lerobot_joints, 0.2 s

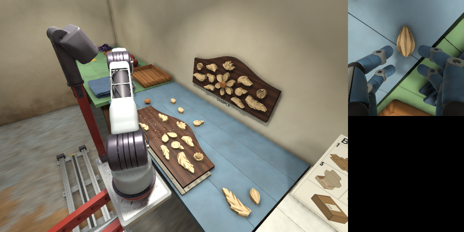R joints -69 61 49 0 70 -59, 578 704 58, 0 0 -100, -61 79 0, 38, tips 19 -27 147, 18 27 146, -18 27 146, -18 -27 147. Torso joints 348. Base. Camera 203 -402 669, 47 64 -60, 81 -58 1
{"j1.pos": -68.7, "j2.pos": 61.0, "j3.pos": 49.0, "j4.pos": -0.1, "j5.pos": 70.3, "j6.pos": -58.7, "grip.pos": 30, "thumb_x.pos": 18.8, "thumb_y.pos": -27.5, "thumb_z.pos": 146.6, "index_x.pos": 18.4, "index_y.pos": 27.0, "index_z.pos": 146.2, "middle_x.pos": -18.4, "middle_y.pos": 27.4, "middle_z.pos": 146.5, "ring_x.pos": -18.4, "ring_y.pos": -27.5, "ring_z.pos": 146.6, "t1.pos": 348.4, "forward.pos": 0.0, "left.pos": 0.0, "turn_left.pos": 0.0}

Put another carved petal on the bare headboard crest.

{"j1.pos": -68.7, "j2.pos": 61.2, "j3.pos": 49.2, "j4.pos": -0.1, "j5.pos": 69.8, "j6.pos": -58.6, "grip.pos": 30, "thumb_x.pos": 18.8, "thumb_y.pos": -26.8, "thumb_z.pos": 146.7, "index_x.pos": 18.4, "index_y.pos": 26.3, "index_z.pos": 146.2, "middle_x.pos": -18.4, "middle_y.pos": 27.9, "middle_z.pos": 146.4, "ring_x.pos": -18.4, "ring_y.pos": -27.6, "ring_z.pos": 146.6, "t1.pos": 348.3, "forward.pos": 0.0, "left.pos": 0.0, "turn_left.pos": 0.0}
